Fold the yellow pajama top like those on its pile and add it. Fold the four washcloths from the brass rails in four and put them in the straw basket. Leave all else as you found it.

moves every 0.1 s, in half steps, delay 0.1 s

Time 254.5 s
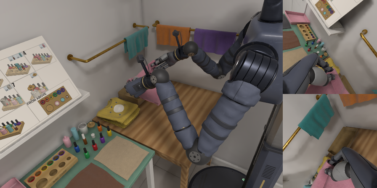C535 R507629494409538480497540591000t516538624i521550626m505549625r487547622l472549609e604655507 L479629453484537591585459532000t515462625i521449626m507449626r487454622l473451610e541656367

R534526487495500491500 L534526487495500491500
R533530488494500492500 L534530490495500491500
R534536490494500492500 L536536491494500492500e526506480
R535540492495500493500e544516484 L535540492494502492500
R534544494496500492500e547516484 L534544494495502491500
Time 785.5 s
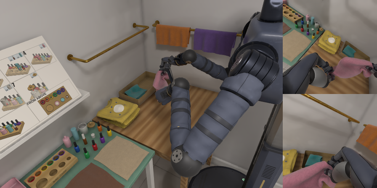C535 R520653513459590512456469584000t517536624i521551626m504544624r487547622l473549609e618660503 L520653460528554579589455500000t515462624i522449626m506450626r487453622l473452609e524636344

hold
hold
hold
hold
hold
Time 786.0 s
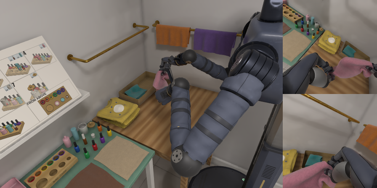C535 R520653513459590512456469584000t517536624i521551626m504544624r487547622l473549609e618660503 L520653460528554579589455500000t515462624i522449626m506450626r487453622l473452609e524636344

hold
hold
hold
hold
hold
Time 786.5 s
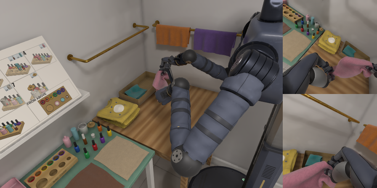C535 R520653513459590512456469584000t517536624i521551626m504544624r487547622l473549609e618660503 L520653460528554579589455500000t515462624i522449626m506450626r487453622l473452609e524636344

hold
hold
hold
hold
hold
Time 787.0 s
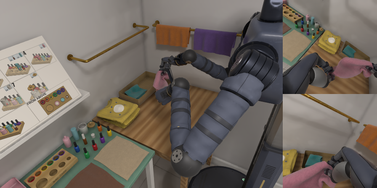C535 R520653513459590512456469584000t517536624i521551626m504544624r487547622l473549609e618660503 L520653460528554579589455500000t515462624i522449626m506450626r487453622l473452609e524636344

hold
hold
hold
hold
R502500499500500504500 L500500500499500503500
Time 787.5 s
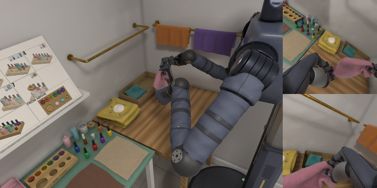C535 R520653513459590512456469584000t517536624i521551626m504544624r487547622l473549609e618660503 L520653460528554579589455500000t515462624i522449626m506449626r487453622l473452609e524636344

R503502501499500507500 L500500500499500507500
R501504502499500512500 L502500499500500513500
R501504502499500516500 L502502499501500515500
R503504501501500520500 L502504499500500518500
R503504501501500521500 L499502498499500521500
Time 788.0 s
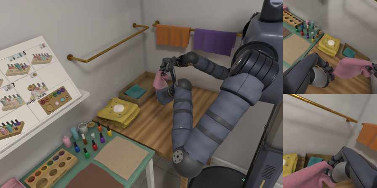C535 R520653514450586511459465584000t517536624i521551626m504544624r487547622l473549609e623660502 L520654460522557579593463500000t515462624i522449626m506450626r487453622l473452609e525637344

R503506501499500521500 L501502497500500522500e506506499
R501506502499500521500 L502504499501500521500
R500506500500500522500 L500504500501498521500
R500508500500500522500 L500504500500500522500
R503508501500500522500 L502504499500500522500
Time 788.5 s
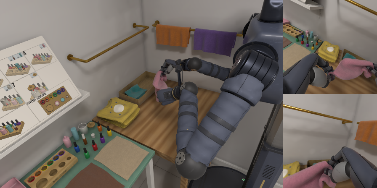C535 R519654514434575511466458584000t517536624i521551626m504544624r487547622l473549609e632662500 L520655460510560579599483501000t515462624i522449626m506450626r487453622l473452609e528639344

R502506504501500521500 L502504499501500520500
R501506502501500521500 L501504497501500520500
R501506502500500522500 L501504497500500522500
R501508502499500521500e523500487 L501504497500500522500e508504498
R501506502499500521500e519500484 L500504500500500522500
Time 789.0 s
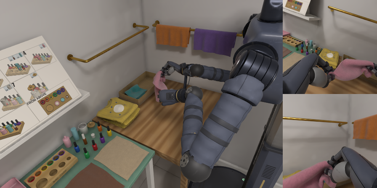C535 R519656514421560511475452584000t517536624i521552626m504544624r487547622l473549609e640662496 L519656459498561579600503500000t515462624i522449626m506450626r487453622l473452609e532642343

R501506502499500521500 L500506500501500520500
R501506502500500518500 L502504499501500515500
R500504500500500513500 L501502497500500513500
R500504500501500511500 L499502498501500511500
L500502500
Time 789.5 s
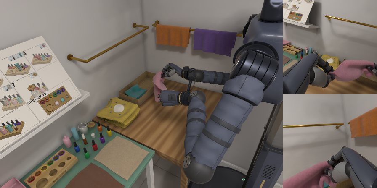C535 R519656515413548510482450585000t517537623i522552626m504544624r487547622l473549609e644662492 L519657459489560579598518500000t515461624i523448626m506450626r487453622l473452609e534643343

hold
hold
hold
hold
L500500500498500501500
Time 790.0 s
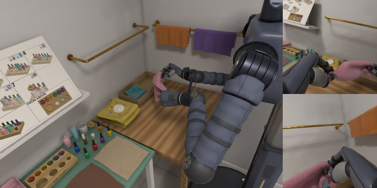C535 R519657515412546510483449584000t517537623i522552626m504544624r487547622l473549609e645662491 L519657459488560579598519500000t515461624i523448626m506450626r487453622l473452609e534643343

hold
hold
hold
hold
hold
R499502498496502502500 L500496500
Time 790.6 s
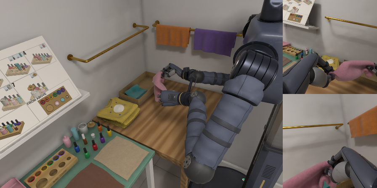C535 R519657515412546510483449584000t517537623i522552626m504544624r487547622l473549609e645662491 L519657459488561579598520500000t515461624i523448626m506450626r487453622l473452609e534643343

R498504496490502503500 L498492501499502503500
R497506493486502502500 L494486501500506504500
R496508491482502504500e494502492 L492484502498508505500
R495512489478504506500e493500503 L492480502499508507500
R495512489476504505500e492500511 L492478502499510507500
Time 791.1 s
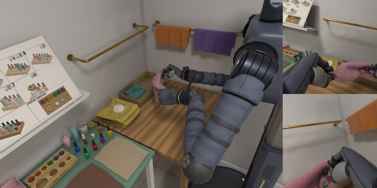C535 R518658513411545507486457589000t517537623i522552626m504544624r487547622l473549609e643663488 L518654459489561579597522496000t515461624i523448626m506450626r487453622l473452609e532642342

R495512489476504505500e492502502 L492478502499510507500
R494514487476504505500e493502490 L490478503499510507500
R494514487476504505500e492502497 L492480502499510507500
R494512487476502505500e493500508 L492478502499510507500
R495512489476502505500e494500505 L490478503499510507500
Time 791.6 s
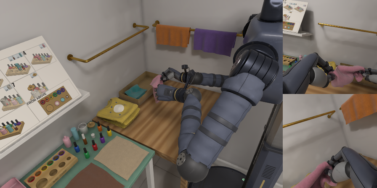C535 R516661510409542501491478597000t517537623i522552626m504544624r487547622l473549609e641663488 L516649460492561579595528488000t515461624i523448626m506450626r487453622l473452609e528637341

R495512489474504506500e492500506 L491476504497510508500
R494514487474504506500e492500511 L492478502497508508500
R494514487476504505500e493500503 L492478502499508507500
R494514487476504505500e495502494 L490478503499510507500
R494512487476504505500e494500501 L492478502498510505500
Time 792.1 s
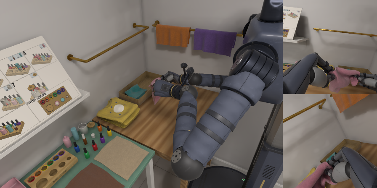C535 R515665507407536495495500600000t516537623i522552626m504544624r487547622l473549609e639663490 L514643461494562578592534479000t516461624i523448626m506450626r487453622l473452609e523632339

R494512487476504505500e494500512 L492480502498510505500
R495514489476502505500e495500504 L491480504499510507500
R495514489478502504500e497502493 L490480503499508507500
R497510488480502505500e497502488 L494482501498508505500
R498508492484502503500 L496486500498506505500
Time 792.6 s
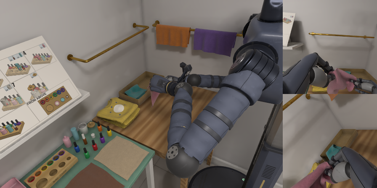C535 R513668503405530490497522598000t516537623i522551626m504544624r487547622l473549609e638663490 L511638461498563578587539471000t516461624i523448626m506450626r487453622l473452609e520626338

R497506495487502502500 L496490502500504504500
R499502498
L500498500500502500500
L500500500
hold
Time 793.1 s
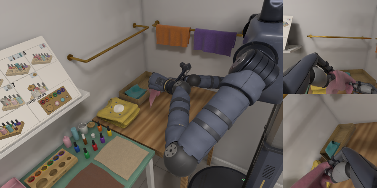C535 R513669502405528489498530595000t516537623i522551626m504544624r487547622l473549609e637664488 L511635462499563577585541468000t516461624i523448626m506450626r487453622l473452609e518624337

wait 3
R500500500t504536480i496475487m501493495r500501500l499501500
Rt502520491i498490495m500505499r500508501l497509501
Rt499495500i499511500m499523503r499520502l498518501
Rt499482502i499520500m499524502r500527501l501524500
Rt499478502i500520499m500519500r501519499
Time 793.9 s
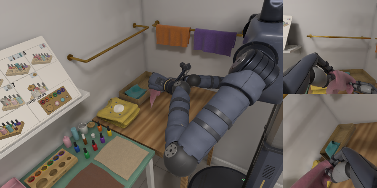C535 R513669502405528489498530595001t516538622i521556626m504553624r487556623l470558610e637664488 L511635462499563577585541468000t516461624i523448626m506450626r487453622l473452609e518624337

Rt500485501i500514499m500511499r501508498
Rt500495500i500505499m500506500r500502499l501504499
Rt500500499
Rt500501500i500499500
hold
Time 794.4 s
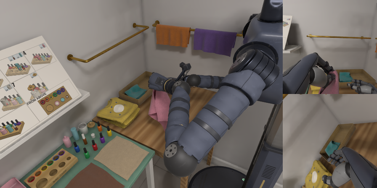C535 R513669502405528489498530595042t515518625i521575625m504574625r487575622l473576609e637664488 L511635462499563577585541468000t516461624i523448626m506450626r487453622l473452609e518624337

hold
hold
hold
hold
hold
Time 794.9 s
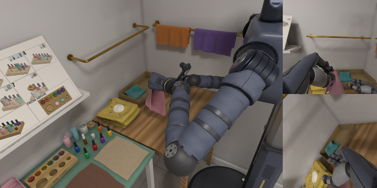C535 R513669502405528489498530595040t515519624i521574625m504575625r487575622l473577609e637664488 L511635462499563577585541468000t516461624i523448626m506450626r487453622l473452609e518624337

hold
R503500501
R505502502 L497498499499504503500
R510504506 L494496501498508505500
R515504508 L491494500497510508500
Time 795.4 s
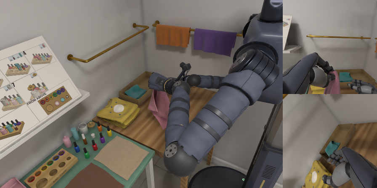C535 R513669502405528489498530595040t515519624i521574625m504575625r487575622l473577609e638664488 L511635462499563577585541467000t516461624i523448626m506450626r487453622l473452609e518623337

R520506510 L489492501498514510500
R522508509 L487490502497516512500
R520508508 L486490502497516512500
R514506507 L487492502497518512500
R511506504 L487494502497518512500
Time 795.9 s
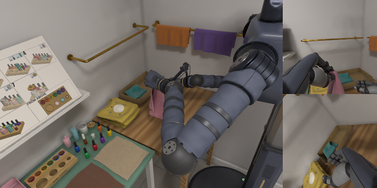C535 R517671504405528489498530595040t515519624i521574625m504575625r487575622l473577609e643663489 L508634462502565576577548457000t516461624i523448626m506450626r487453622l473452609e516617335

R509506500 L490496503497518512500
R505504497 L490498503497518512500
R504504498 L490498503498518514500
R503504496e504498503 L490496503498516514500
R505504497e505498502 L493496503497516512500
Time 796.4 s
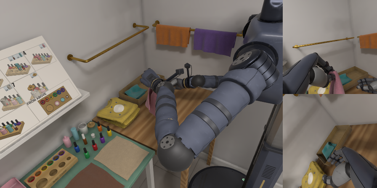C535 R520673504405528489498530595040t515519624i521574625m504575625r487575622l473577609e645663489 L505633463507568573561555443000t516461624i523448626m506450626r487453622l473452609e514611333

R505504497e504500500 L493498503497518512500
R504504498 L491498504497518512500
R503504496 L491498504497518512500
R504504498 L492498502497518512500
R504504498 L492498502497518512500
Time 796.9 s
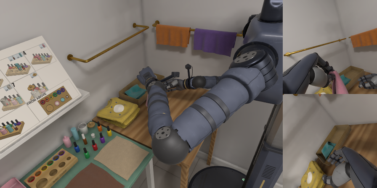C535 R521674504405528489498530595040t515519624i521574625m504575625r487575622l473577609e646662489 L503632464510571570544560433000t516461624i523448626m506451625r487453622l473452609e510604334

L493496503497516512500
R502502499 L494498505497516512500
R504504498 L495498504495518513500
L493498503495518513500
R502502499 L493498503497518512500
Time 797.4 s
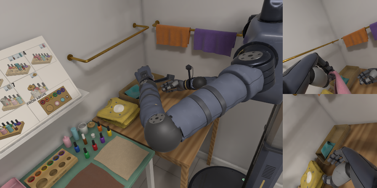C535 R521675503405528489498530595040t515519624i521574625m504575625r487575622l473577609e647662488 L501632464512574566528562426000t517461624i523448626m506451625r487453622l473452609e506595337

R502502499 L495500503497518512500
L495498503497518512500
R502502499 L495498504497518512500
R502502499 L497498504497518512500
R502502499 L497498504495516513500
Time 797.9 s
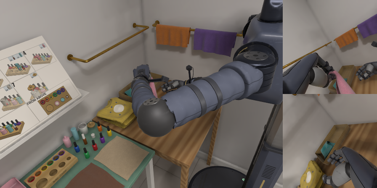C535 R522675503405528489498530595040t515519624i521574625m504575625r487575622l473577609e647662488 L499632465514577562506562421000t517461624i523448626m506451625r487453622l473452609e503586342

R501502497 L495498503495516513500
L496500502497518512500
R502500499 L496500502498516510500
L499498503497514508500
L499498503497510508500
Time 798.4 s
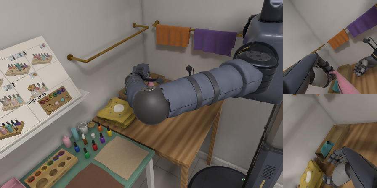C535 R522676503405528489498530595040t515519624i521574625m504575625r487575622l473577609e648662487 L498632465514581557488559420000t517462624i523448626m506452625r487453622l473452609e500581346

L501500502498506505500
R500500500
hold
hold
hold
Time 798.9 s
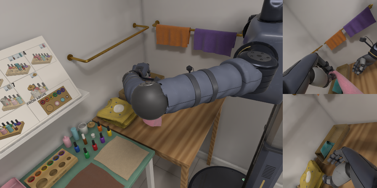C535 R522676503405528489498530595040t515519624i521574625m504575625r487575622l473577609e648662487 L498632466514582555480557420000t517462624i523448626m506452625r487453622l473452609e500579348

hold
hold
hold
hold
hold
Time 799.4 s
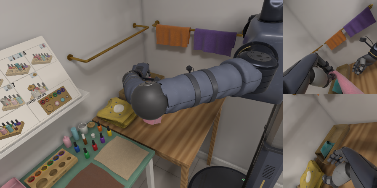C535 R522676503405528489498530595040t515519624i521574625m504575625r487575622l473577609e648662487 L498632466514582555480557420000t517462624i523448626m506452625r487453622l473452609e500579348

hold
hold
hold
hold
hold
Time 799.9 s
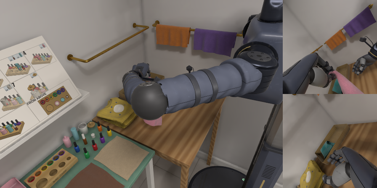C535 R522676503405528489498530595040t515519624i521574625m504575625r487575622l473577609e648662487 L498632466514582555480557420000t517462624i523448626m506452625r487453622l473452609e500579348

hold
hold
hold
hold
hold
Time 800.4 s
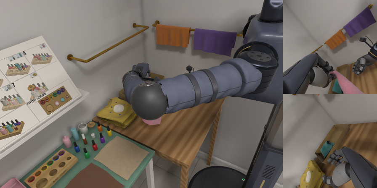C535 R522676503405528489498530595040t515519624i521574625m504575625r487575622l473577609e648662487 L498632466514582555480557420000t517462624i523448626m506452625r487453622l473452609e500579348

hold
hold
hold
hold
hold
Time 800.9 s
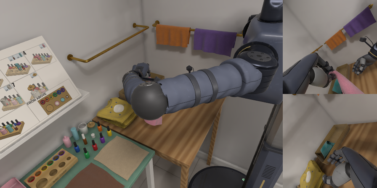C535 R522676503405528489498530595040t515519624i521574625m504575625r487575622l473577609e648662487 L498632466514582555480557420000t517462624i523448626m506452625r487453622l473452609e500579348

hold
hold
hold
hold
hold
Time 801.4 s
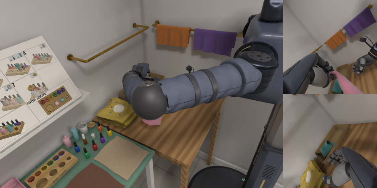C535 R522676503405528489498530595040t515519624i521574625m504575625r487575622l473577609e648662487 L498632466514582555480557420000t517462624i523448626m506452625r487453622l473452609e500579348

hold
hold
hold
hold
hold
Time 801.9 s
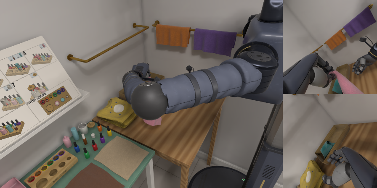C535 R522676503405528489498530595040t515519624i521574625m504575625r487575622l473577609e648662487 L498632466514582555480557420000t517462624i523448626m506452625r487453622l473452609e500579348

hold
hold
hold
hold
hold
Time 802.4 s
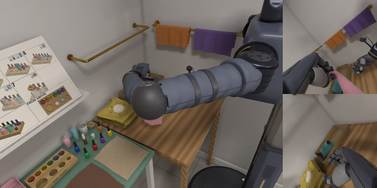C535 R522676503405528489498530595040t515519624i521574625m504575625r487575622l473577609e648662487 L498632466514582555480557420000t517462624i523448626m506452625r487453622l473452609e500579348

hold
hold
hold
hold
hold
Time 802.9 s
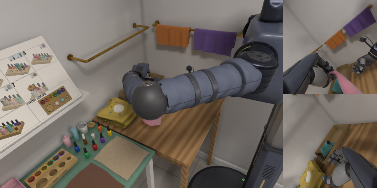C535 R522676503405528489498530595040t515519624i521574625m504575625r487575622l473577609e648662487 L498632466514582555480557420000t517462624i523448626m506452625r487453622l473452609e500579348

hold
hold
hold
hold
hold
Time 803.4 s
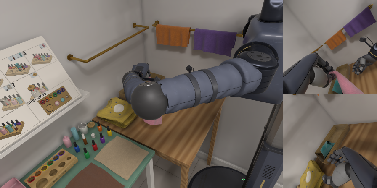C535 R522676503405528489498530595040t515519624i521574625m504575625r487575622l473577609e648662487 L498632466514582555480557420000t517462624i523448626m506452625r487453622l473452609e500579348

hold
hold
hold
hold
hold
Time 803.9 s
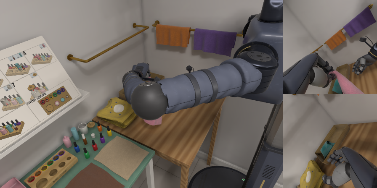C535 R522676503405528489498530595040t515519624i521574625m504575625r487575622l473577609e648662487 L498632466514582555480557420000t517462624i523448626m506452625r487453622l473452609e500579348

hold
hold
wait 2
R504500500 L500500500500496500500
R506500499503502501500 L499500503499492498500
R511498499504504500500 L500500504498486496500
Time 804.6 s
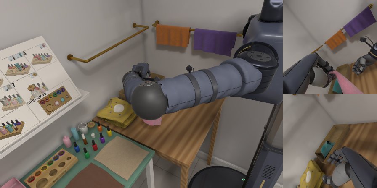C535 R522676503405528489498530595040t515519624i521574625m504575625r487575622l473577609e648662487 L498632466514582555481557420000t517462624i523448626m506452625r487453622l473452609e500579348

R513498498504504498500 L501500506496482497500
R515498499505504497500 L501502506496478497500
R515500499505504497500 L502502508496476495500
R514500498505504497500 L503502510497474493500
R514500498505504497500 L503502510497474495500
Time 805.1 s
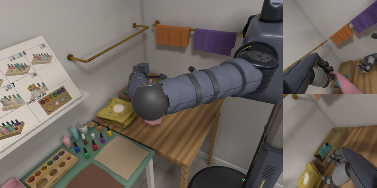C535 R526676503405529493501526596040t515519624i521574625m504575625r487575622l473577609e651662484 L498632467507583555498555417000t517462624i523448626m506451625r487453622l473452609e500579347

R513500496507504497500e507498492 L503502510496474495500
R513500496508504498500e507498492 L503502510496474495500
R513498498506506499500e506498490 L502502513496474495500
R513500498505506497500e506498488 L502502513496474495500
R510500497505504497500e505498487 L502500513497474493500e492494524
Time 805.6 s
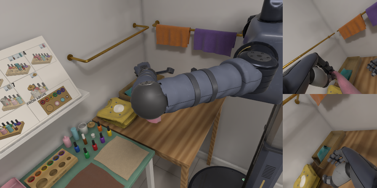C535 R529676502405532499506520598040t515519624i521574625m504575625r487575622l473577609e653662482 L498633470498585552521552417000t517461624i523448626m506451625r487453622l473452609e499579349

R510500497505504497500e505500487 L502502513497474493500
R510500497505504497500 L502502514496474495500
R509500496505504497500 L502502514496474495500
R507498497508504498500 L502500514496474495500
R505500497508506498500 L502502514496474495500
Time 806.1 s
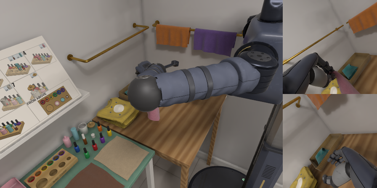C535 R532676502406534505510515598040t515519624i521574625m504575625r487575622l473577609e654661479 L498633473491587548543547423000t517461624i523448626m506451625r487453622l473452609e497578356

R505500496505506497500 L502502514496476495500
R505500496505504497500 L501502515497476493500
L501502515499476489500
R504500498502502499500 L501502517501476488500e494502538
R503500496502502499500 L501502517501476488500e495498540
